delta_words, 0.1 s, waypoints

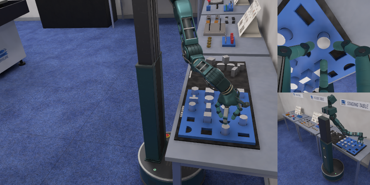R 349 770 979, 0 100 0, -100 0 -9, 45, tips 0 -31 152, 27 16 152, -27 15 152. Base. Camera 1708, -5 51 86, 100 10 0

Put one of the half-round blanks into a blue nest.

R right 11 away 12 tipaway 0 open 1t500500500i500500500m501499500 B501500500
